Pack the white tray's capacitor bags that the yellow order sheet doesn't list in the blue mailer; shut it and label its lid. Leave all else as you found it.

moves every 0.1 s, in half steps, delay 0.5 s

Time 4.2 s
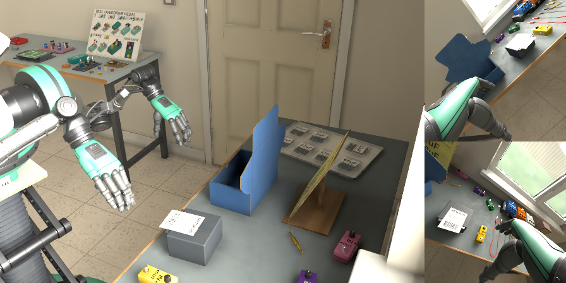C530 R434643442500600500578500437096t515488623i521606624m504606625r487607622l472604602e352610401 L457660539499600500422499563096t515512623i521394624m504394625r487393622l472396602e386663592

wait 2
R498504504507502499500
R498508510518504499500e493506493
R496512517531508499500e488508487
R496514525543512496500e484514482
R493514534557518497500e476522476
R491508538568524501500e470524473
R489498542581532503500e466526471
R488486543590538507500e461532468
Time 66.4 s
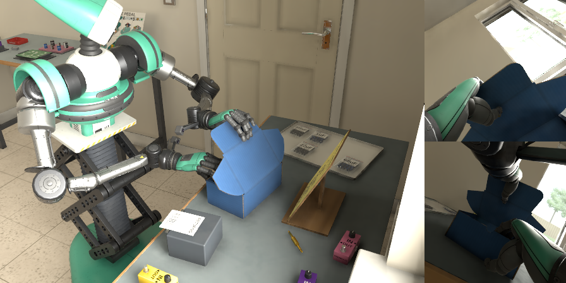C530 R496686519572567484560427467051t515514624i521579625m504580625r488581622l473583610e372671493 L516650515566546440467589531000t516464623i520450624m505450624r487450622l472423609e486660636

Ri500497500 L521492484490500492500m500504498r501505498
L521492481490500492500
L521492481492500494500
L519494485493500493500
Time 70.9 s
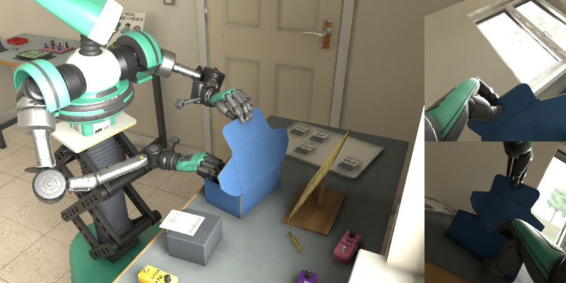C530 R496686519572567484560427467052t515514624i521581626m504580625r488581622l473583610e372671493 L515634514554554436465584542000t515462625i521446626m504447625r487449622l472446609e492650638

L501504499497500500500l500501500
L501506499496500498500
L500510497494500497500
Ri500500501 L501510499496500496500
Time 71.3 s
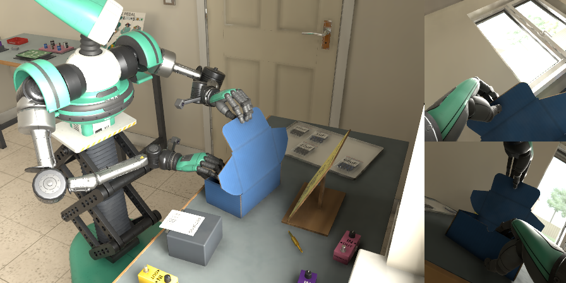C530 R496686519572567484560427467051t515514624i521580625m504580625r488581622l473583610e372671493 L515634514554555436465584542000t516460624i523446625m504447624r487449622l472447609e492649638

L501512499496500496500
L500514500494500497500
L499516501496500498500m500505498l501502500
L497518503496500498500
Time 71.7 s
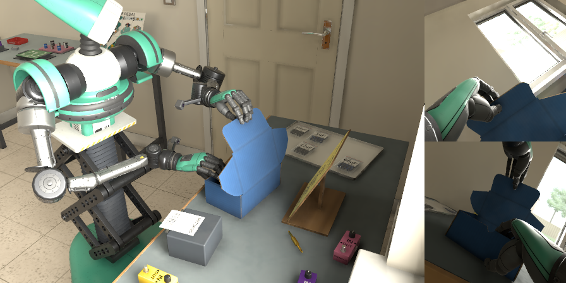C530 R496686519572567484560427467051t515514624i521580625m504580625r488581622l473583610e372671493 L515635514554553435466585541000t516460624i523446625m505448624r487450622l472447609e492650638

L497518503
Ri500498499 L499520501499500499500
L500520500
L500522500
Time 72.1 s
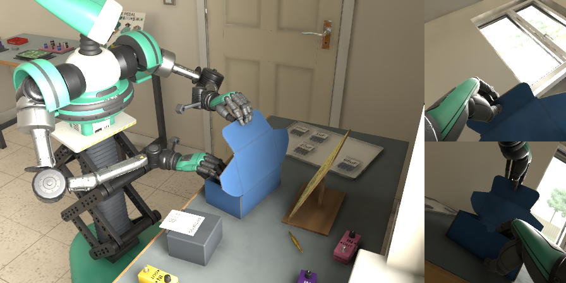C530 R496686519572567484560427467052t515514624i521581626m504580625r488581622l473583610e372671493 L515636514556549433469587538000t516459624i523446625m505448624r487450622l472448609e490652639

L503522497
Ri500498500 L507522496
L509522495
Ri501497500 L510522493
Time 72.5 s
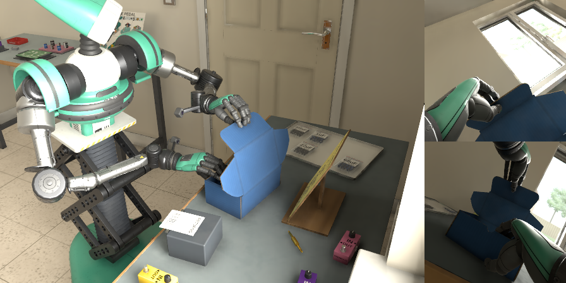C530 R496686519572567484560427467052t515514624i521581625m504580625r488581622l473583610e372671493 L514638515557546432471589536000t516460624i523447625m505448624r487450622l473449609e489654640

L510524493
L510524493t502477489i497512495m500503499r501504498
L509526495t501490496i498505498m500501499r500502499
Ri500496500 L509528495t500499500i500499500m500501500r500499500e499504499
